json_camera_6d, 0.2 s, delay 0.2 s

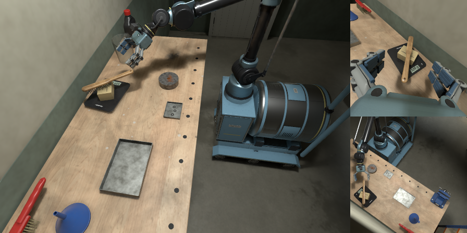R -247 -280 914, -71 67 19, -49 -68 55, 120. Camera 735, -2 -61 -79
{"arm": {"position": [-0.247, -0.280, 0.914], "rotation": [-0.501, -0.295, -0.814, -0.492, -0.676, 0.548], "gripper": 0.120}}

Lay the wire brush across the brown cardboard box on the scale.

{"arm": {"position": [-0.187, -0.322, 0.897], "rotation": [-0.496, -0.300, -0.815, -0.492, -0.677, 0.548], "gripper": 0.120}}
